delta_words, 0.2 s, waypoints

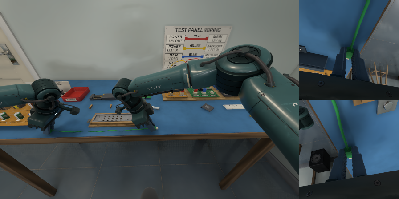R 11 360 318, 45 89 3, -3 -2 100, 12. L -423 360 303, -44 90 -1, 3 1 -100, 12. Base. Head 0 34. Camera 1182, 0 56 83, 100 0 0

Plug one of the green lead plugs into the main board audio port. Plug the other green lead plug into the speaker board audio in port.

R left 3 up 25 tipaway 1 cw 1 tipleft 1 close 12 L right 2 up 28 away 1 tipaway 1 ccw 1 tipright 1 close 12
